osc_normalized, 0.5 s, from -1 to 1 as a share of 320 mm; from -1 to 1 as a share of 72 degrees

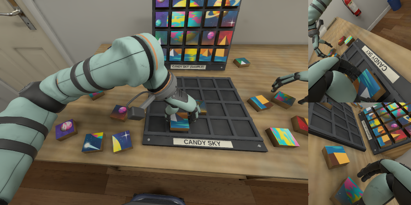R 541 -420 37, 0 0 -100, 71 71 0, 62, tips 13 2 105, 18 76 106, 3 76 105. L 419 -48 48, 0 0 -100, -1 100 0, 45, tips 13 -10 105, 17 -67 105, 3 -68 105. Base. Head 4 32. Camera 258 5 333, 61 6 -79, 7 -100 -3

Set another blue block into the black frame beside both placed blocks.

[-0.001, 0.000, 0.003, 0.000, 0.000, 0.000, -0.52, 0.000, 0.000, 0.000, 0.000, 0.000, 0.000, 0.000, 0.000, 0.000, -0.001, 0.000, -0.006, 0.000, 0.000, -0.002, 0.25, 0.000, 0.000, 0.000, 0.000, 0.000, 0.000, 0.000, 0.000, 0.000, 0.000, 0.000, 0.000, 0.000, 0.000]
